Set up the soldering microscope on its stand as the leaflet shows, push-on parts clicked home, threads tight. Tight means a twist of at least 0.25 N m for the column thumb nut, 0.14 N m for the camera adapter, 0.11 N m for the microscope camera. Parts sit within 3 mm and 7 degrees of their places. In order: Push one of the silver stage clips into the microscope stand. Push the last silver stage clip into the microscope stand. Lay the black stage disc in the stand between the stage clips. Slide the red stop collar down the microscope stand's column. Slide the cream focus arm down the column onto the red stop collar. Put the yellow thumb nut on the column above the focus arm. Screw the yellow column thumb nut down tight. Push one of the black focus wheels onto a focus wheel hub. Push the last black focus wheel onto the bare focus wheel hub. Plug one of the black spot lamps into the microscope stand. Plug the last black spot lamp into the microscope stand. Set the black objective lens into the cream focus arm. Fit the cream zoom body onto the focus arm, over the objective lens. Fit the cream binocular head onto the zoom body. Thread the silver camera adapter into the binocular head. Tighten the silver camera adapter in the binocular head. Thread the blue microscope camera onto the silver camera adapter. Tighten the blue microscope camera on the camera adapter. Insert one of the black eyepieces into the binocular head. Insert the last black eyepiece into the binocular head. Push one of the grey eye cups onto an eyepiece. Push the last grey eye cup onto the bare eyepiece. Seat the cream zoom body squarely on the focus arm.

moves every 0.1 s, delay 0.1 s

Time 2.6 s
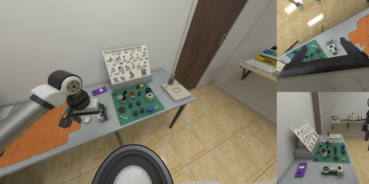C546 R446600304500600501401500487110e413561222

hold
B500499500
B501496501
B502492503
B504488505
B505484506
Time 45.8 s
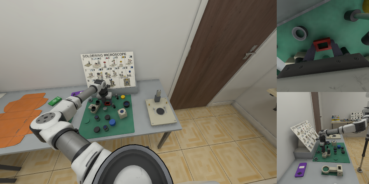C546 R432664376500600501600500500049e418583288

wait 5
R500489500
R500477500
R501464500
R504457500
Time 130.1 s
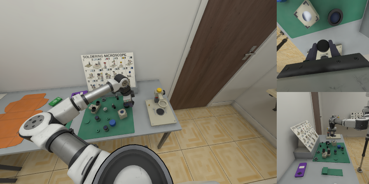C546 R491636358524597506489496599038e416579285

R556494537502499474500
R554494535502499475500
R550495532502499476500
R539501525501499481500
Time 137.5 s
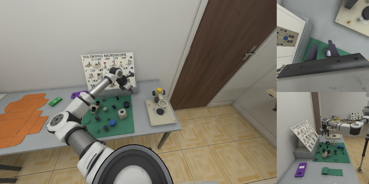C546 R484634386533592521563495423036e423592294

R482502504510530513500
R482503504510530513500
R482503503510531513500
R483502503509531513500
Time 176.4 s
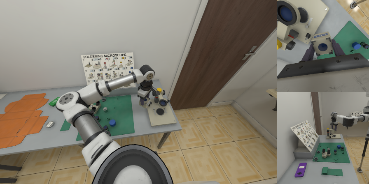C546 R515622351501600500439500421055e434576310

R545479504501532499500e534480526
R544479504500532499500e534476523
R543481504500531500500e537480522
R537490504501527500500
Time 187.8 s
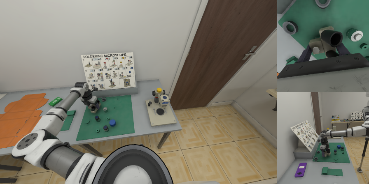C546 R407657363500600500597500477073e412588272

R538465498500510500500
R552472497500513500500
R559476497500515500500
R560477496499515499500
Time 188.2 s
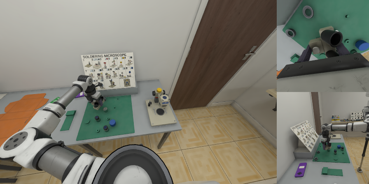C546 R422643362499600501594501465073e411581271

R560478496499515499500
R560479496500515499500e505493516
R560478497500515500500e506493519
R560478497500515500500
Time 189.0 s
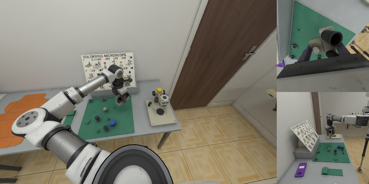C546 R472625359500600501570501428073e417572287

R559478497499515500500
R559478497500515500500e527489537
R559478496500515500500e530491537
R559478497500515500500
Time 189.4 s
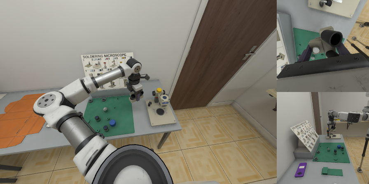C546 R498616358500600500552500415073e427567302

R560478497500515499500
R559478497500515499500
R558479497500515500500
R557480497500515500500
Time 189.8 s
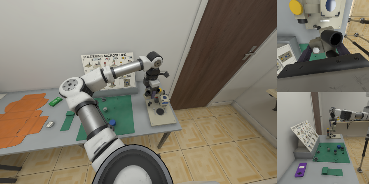C546 R523607356500600500532500405073e442562316

R550488497501513499500
R539499498501510499500
R522512499500505500500
R508518500
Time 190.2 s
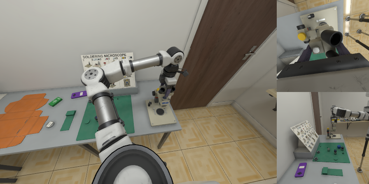C546 R544603355500600501514501401073e458558326

R500513500
R499504499500500499500
hold
hold
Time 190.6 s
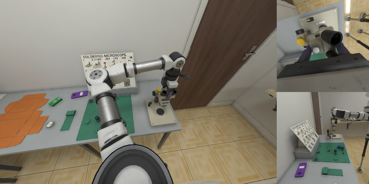C546 R546608355500600500512500401073e460560327

R500501501
R500504501500499500500
R500506500
R499506500
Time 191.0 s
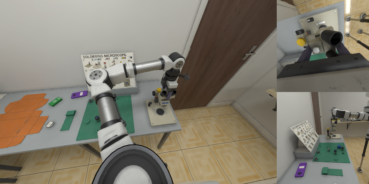C546 R546609355501600501513500401073e460561327

R499506500
R500506500
hold
R500501500
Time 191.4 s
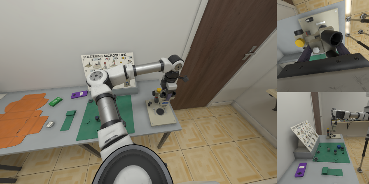C546 R546612355501600501513500401073e459562328

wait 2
R500503500
R500506500
R500509500
R500511500
R500514500
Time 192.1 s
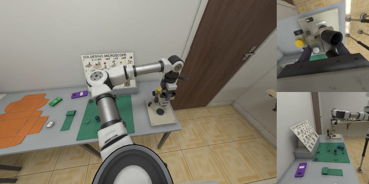C546 R546612355501600501513501401073e459563328

R500515500
R500516500
hold
hold
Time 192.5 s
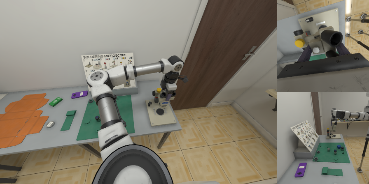C546 R546613355501600501513501401073e460563328

R500512500
R500508500
R500504500
R500501500
R500499500
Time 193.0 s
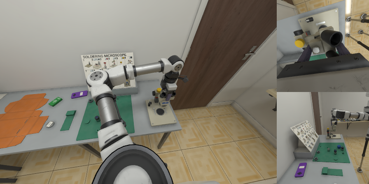C546 R546612355501600501513501401073e459563328

R500497500
hold
hold
hold
hold
hold
R500498500
R500499500500500500510
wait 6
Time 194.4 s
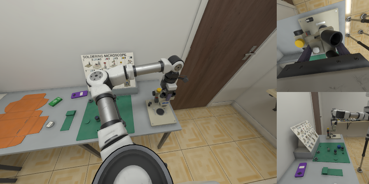C546 R546612355501600501513501401073e459562327

hold
hold
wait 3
R500489500
R500476500
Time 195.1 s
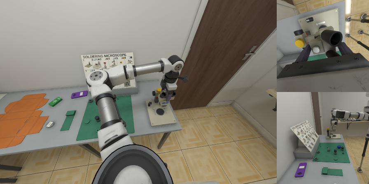C546 R546612355501600501513501401083e459562328

R500461500e504485499
R497453500500498501470
R482457501500490501500
R465470501500480500500
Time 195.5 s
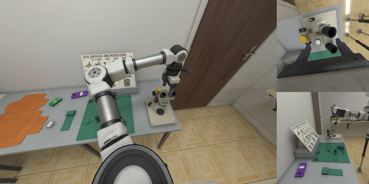C546 R546598355501600501514501401083e460556327

R451495501500471500500
R444517501499467500500
R441529502499465500500
R441530502500465500500
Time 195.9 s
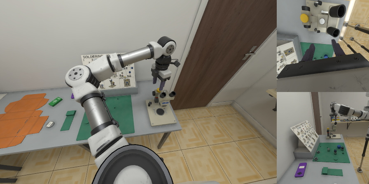C546 R527593355501600501550500413053e446553318

R441529501500465500500
R441529501500465500500
R441530501500465500500e468516464
R442530502500465501500
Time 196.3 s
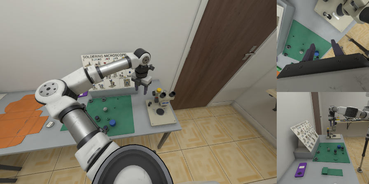C546 R502606356501600501586500449053e429558302

R442529502500465501500
R441529502500465500500
R441529502500465500500
R442529502500465500500
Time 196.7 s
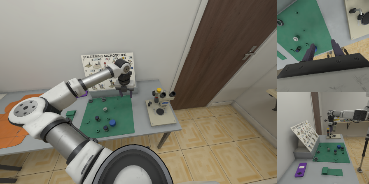C546 R477619357500600501600500499053e418564287

R442529502500465501500
R442529502500465501500
R443528503500467500500
R447527503500469500500e494516483
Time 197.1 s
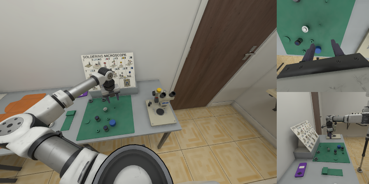C546 R452631358500600500587500549053e413569276

R457529502501474501500e496518489
R468529501501481501500
R483528500500489501500
R494525500
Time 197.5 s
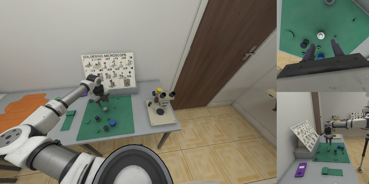C546 R433644359500600501563500578053e411576271

R500515501
hold
hold
hold
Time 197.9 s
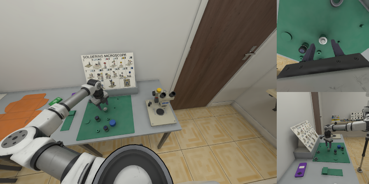C546 R432651359499600500560500580053e411580271

R500508500
R500516500
R500518500
R500516500
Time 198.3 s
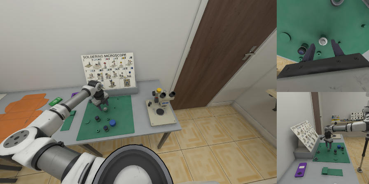C546 R432654359499600500560500580053e411581271

R500515500
R500514500
R500508500
R500503500501500499500
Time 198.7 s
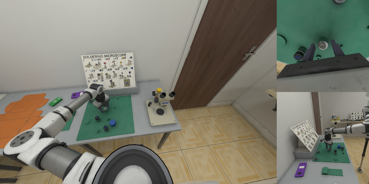C546 R432660359499600500560500580053e412584272

hold
R500500500500500500460
R500500500500500500460
R500500500500500500460
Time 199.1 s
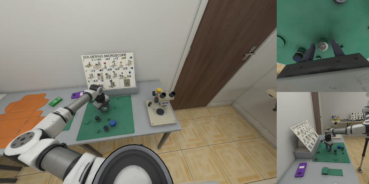C546 R432661359500600501560499580053e412585271

hold
R501500500500500500460
R500500500500500500468
hold
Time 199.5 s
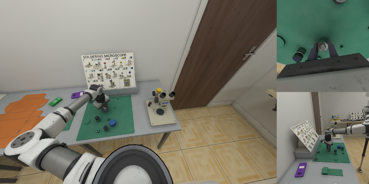C546 R432661359500600501560499580031e412585271

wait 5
R500489500
R502476500
R511464500500499500500
R522459500499498500500
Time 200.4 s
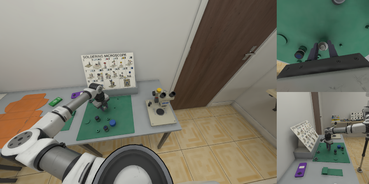C546 R432656359500600501560499580030e411582271

R539461500499496500500
R552466500500494500500
R558470500500494500500e507487520
R558470500500494500500e509489524
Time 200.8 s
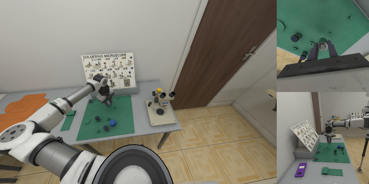C546 R447640359500600501555499583030e412574275

R558470500499494500500
R558469501500494500500
R559471500500494499500
R558471501500493499500
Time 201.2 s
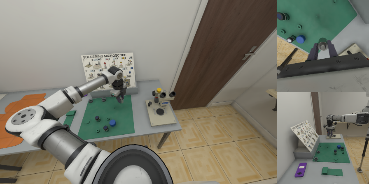C546 R472628359499600501548500588030e417568286

R558471500499493500500
R558470501500494500500
R559470501500494500500
R558470501500494500500
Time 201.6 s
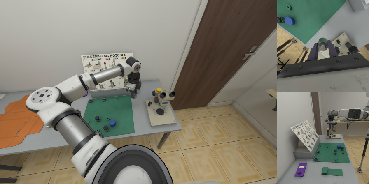C546 R497615359500600501539499592030e427559301

R558470501500494500500e537483532
R558470501500494499500
R559470500500494499500
R557472500500494500500
